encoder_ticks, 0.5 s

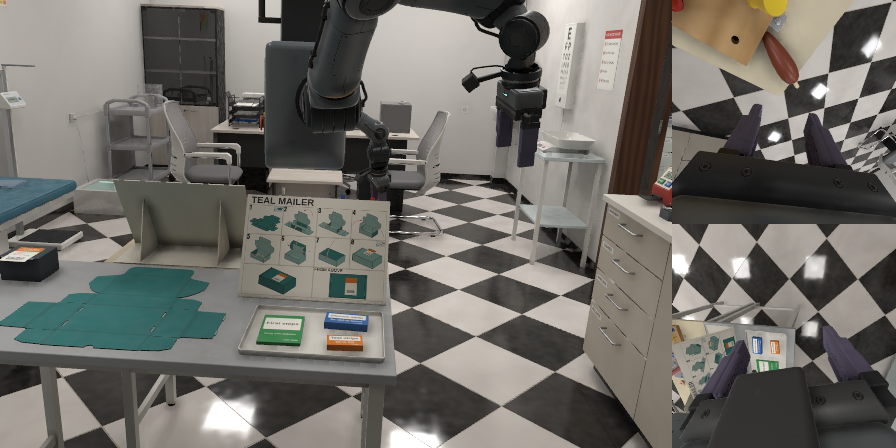R joints 5 126 14 124 -66 42 140, 374 -359 516, 12 19 -97, 2 -98 -19, 94. L joints 18 89 -50 82 -49 -15 98, 338 726 141, 12 33 -94, -27 92 29, 53. Torso joints 557. Base. Camera -84 -1399 681, 12 95 -28, 99 -11 4
2102,3478,2203,3455,1300,2528,3639,94,2252,3066,1481,2986,1488,1880,3159,53,557,0,0,2048

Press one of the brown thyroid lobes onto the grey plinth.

2102,3478,2203,3455,1300,2528,3639,94,2220,3037,1471,2940,1526,1837,3525,53,557,0,0,2048
